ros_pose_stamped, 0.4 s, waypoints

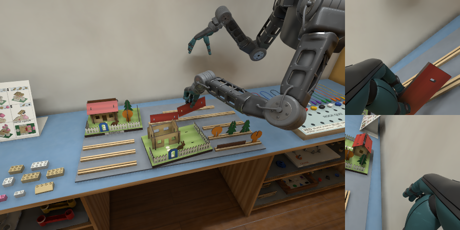R 459 -160 356, 0 0 -100, 100 0 0, 96, tips 15 -12 123, 21 106 124, 4 106 125, -13 107 122. L 450 104 154, 11 2 -99, -57 82 -5, 0, tips 16 -40 124, 21 -55 125, 3 -54 123, -10 -40 67. Base. Camera 310 996 705, 21 -80 -57, -96 -26 0
right_pose: {position: {x: 0.4587, y: -0.1602, z: 0.3564}, orientation: {x: 0.707, y: 0.707, z: 0.000, w: 0.000}}
right_gripper: {position: 0.0960}
right_thumb: {thumb_x: 0.0149, thumb_y: -0.0120, thumb_z: 0.1231}
right_index: {index_x: 0.0211, index_y: 0.1056, index_z: 0.1242}
right_middle: {middle_x: 0.0039, middle_y: 0.1063, middle_z: 0.1253}
right_ring: {ring_x: -0.0125, ring_y: 0.1067, ring_z: 0.1216}
left_pose: {position: {x: 0.4496, y: 0.1037, z: 0.1537}, orientation: {x: -0.301, y: 0.952, z: -0.006, w: 0.057}}
left_gripper: {position: 0.0000}
left_thumb: {thumb_x: 0.0156, thumb_y: -0.0403, thumb_z: 0.1241}
left_index: {index_x: 0.0213, index_y: -0.0547, index_z: 0.1246}
left_middle: {middle_x: 0.0034, middle_y: -0.0542, middle_z: 0.1232}
left_ring: {ring_x: -0.0100, ring_y: -0.0403, ring_z: 0.0666}
base: {forward: 0.0000, left: 0.0000, turn_left: 0.000}

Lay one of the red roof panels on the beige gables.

right_pose: {position: {x: 0.4586, y: -0.1601, z: 0.3564}, orientation: {x: 0.707, y: 0.707, z: 0.000, w: 0.000}}
left_pose: {position: {x: 0.5423, y: 0.1972, z: 0.1678}, orientation: {x: -0.323, y: 0.912, z: -0.198, w: 0.159}}
left_thumb: {thumb_x: 0.0157, thumb_y: -0.0529, thumb_z: 0.1193}
left_index: {index_x: 0.0203, index_y: -0.0485, index_z: 0.1220}
left_middle: {middle_x: 0.0041, middle_y: -0.0484, middle_z: 0.1203}
left_ring: {ring_x: -0.0098, ring_y: -0.0400, ring_z: 0.0662}
base: {forward: 0.0002, left: 0.0001, turn_left: 0.000}
